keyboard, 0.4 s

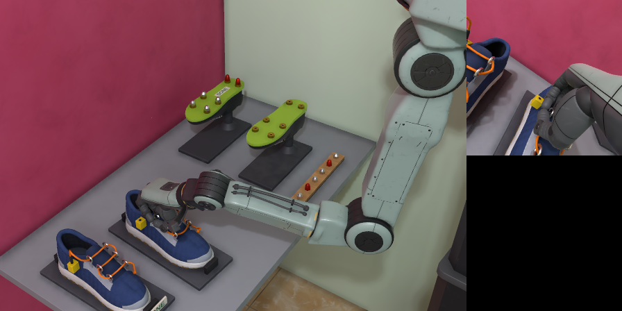R -203 1020 1067, -21 96 17, -75 -27 61, 0, tips 24 44 129, 25 65 131, 8 53 90, -14 48 80. Base. Camera 1928, 0 61 79, 100 1 0

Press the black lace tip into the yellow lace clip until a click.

> thumb 1 1 -2 index 1 -4 -2 middle 0 0 -3 ring 0 1 -3
